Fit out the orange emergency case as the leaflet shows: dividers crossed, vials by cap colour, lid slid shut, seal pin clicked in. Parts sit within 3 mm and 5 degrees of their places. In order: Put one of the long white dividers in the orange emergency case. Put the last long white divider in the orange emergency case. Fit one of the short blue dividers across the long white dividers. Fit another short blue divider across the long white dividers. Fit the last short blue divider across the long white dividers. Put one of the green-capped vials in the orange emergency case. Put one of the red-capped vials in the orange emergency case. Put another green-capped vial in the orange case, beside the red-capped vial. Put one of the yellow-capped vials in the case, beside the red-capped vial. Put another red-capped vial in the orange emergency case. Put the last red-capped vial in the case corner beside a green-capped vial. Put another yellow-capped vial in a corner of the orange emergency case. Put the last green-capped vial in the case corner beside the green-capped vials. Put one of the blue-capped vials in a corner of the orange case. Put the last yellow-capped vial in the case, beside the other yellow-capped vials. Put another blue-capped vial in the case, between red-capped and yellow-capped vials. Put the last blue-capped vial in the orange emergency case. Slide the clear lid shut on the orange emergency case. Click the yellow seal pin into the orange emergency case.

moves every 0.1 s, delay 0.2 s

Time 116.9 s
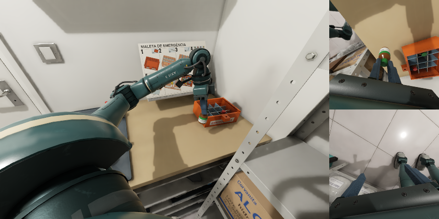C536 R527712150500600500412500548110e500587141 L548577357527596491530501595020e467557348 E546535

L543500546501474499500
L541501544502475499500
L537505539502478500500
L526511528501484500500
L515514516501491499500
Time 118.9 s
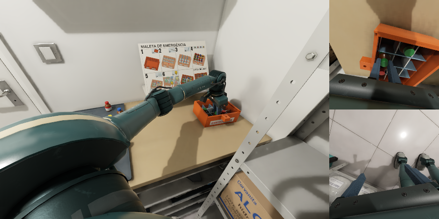C536 R527712150500600500412500548110e500587141 L574603384528596507478500597020e495559341 E546535

L500501500500500500510
L500501500500500500508
hold
hold
L500498500
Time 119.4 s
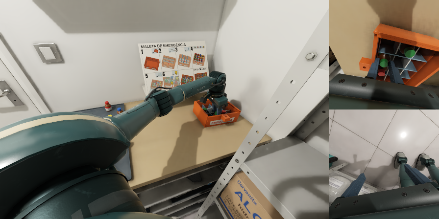C536 R527712150500600500412500548110e500587141 L574603384528596507478500597028e495559341 E546535

L499487500
L496474498
L485463492500503500500
L472462485500507500500
L457474479500510501500
L448489473499513501500
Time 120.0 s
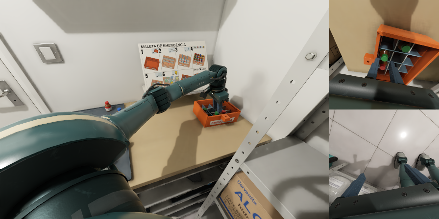C536 R527712150500600500412500548110e500587141 L569592382528596506480499598028e487556345 E546535

L443498471499514501500
L442501470499514500500e440510501
L442501470499514501500
L442501470499515501500
L442501470499515501500
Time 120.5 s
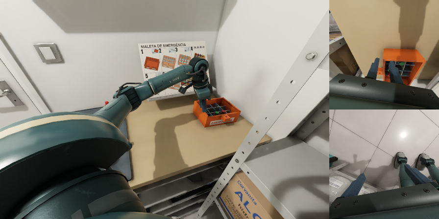C536 R527712150500600500412500548110e501588141 L542587368529596500503499600028e456560347 E546535

L442501470499514501500
L442501470499514500500
L442501470499515500500
L442501470499515501500
L442500470499514501500
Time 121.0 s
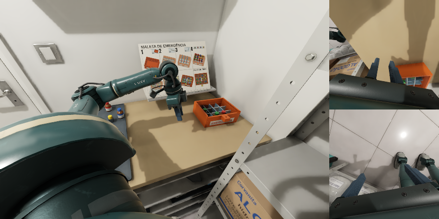C536 R527712150500600500412500548110e501588141 L512587353528596494528498596028e423551338 E546535

L442500470498514500500
L442500470498514500500e460446444
L442500470499514500500e468457440
L442499471500514500500
L442499471499514500500
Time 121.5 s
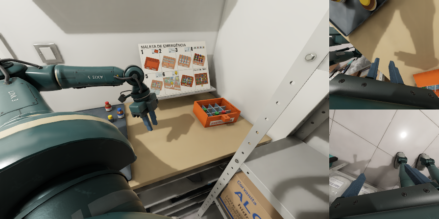C536 R527712150500600500412500548110e500588141 L479587336524596486553499585028e399524312 E546535

L443500471499514500500
L445501472499514500500
L448501473500513500500
L459504479500510501500
L473507486499507501500e498503475
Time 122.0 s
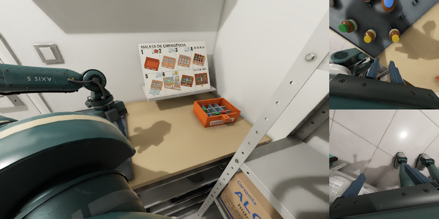C536 R527713150500600500412500548110e501588141 L453587323521596482571498571028e391515278 E546535

L486506494499504501500
hold
hold
hold
L499510500500500500508
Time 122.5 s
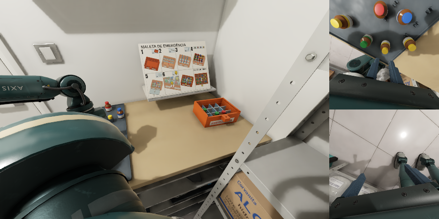C536 R527712150500600500412500548110e501588141 L443589318518596480576499564028e390516271 E546535

L499520500
L499525500
L500525501
L500522501
L500518500
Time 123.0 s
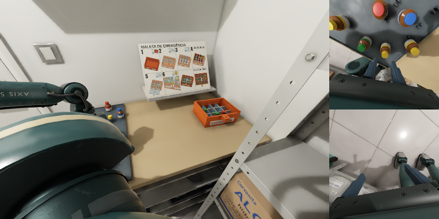C536 R527712150500600500412500548110e501588141 L442598318518596479576499564036e390517275 E546535

L499510500
hold
L500500500
hold
L500500500500500500464
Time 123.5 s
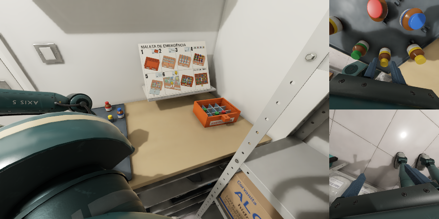C536 R527712150500600500412500548110e501588141 L442604318518596480576499564036e390518277 E546535

hold
hold
hold
hold
hold
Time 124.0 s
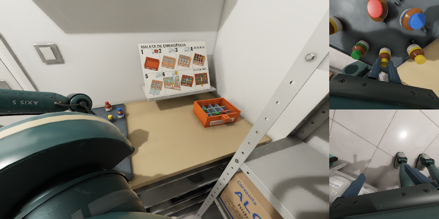C536 R527712150500600500412500548110e501588141 L442604318518596480576499565020e390518277 E546535

L500498500
L500486500
L500471500
L500455500
L501447500e499502480
L501452499e494517485
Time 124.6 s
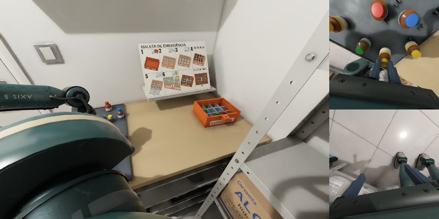C536 R527712150500600500412500548110e501588141 L442593319518596480576499564020e390515272 E546535

L500465499e493523495
L499482500e495516500
Le498507502
hold
hold
